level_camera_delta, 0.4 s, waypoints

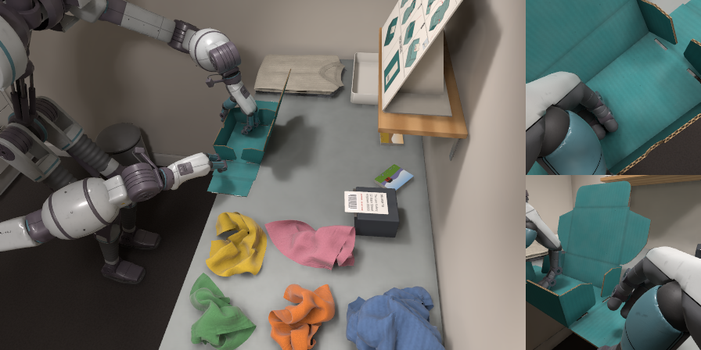R -235 875 901, 20 77 61, 94 -33 11, 50, tips 21 23 153, 30 93 155, 6 93 155. L -163 889 1143, -40 91 13, -85 -42 31, 62, tips 21 -17 153, 30 -99 154, 6 -100 155. Base. Camera 1728, -5 71 70, 100 7 0

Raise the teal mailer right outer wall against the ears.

R493505481484477475499t500500500i500500500m500500500 L499510501500500503512t500499500i501475498m500500500 B500500500
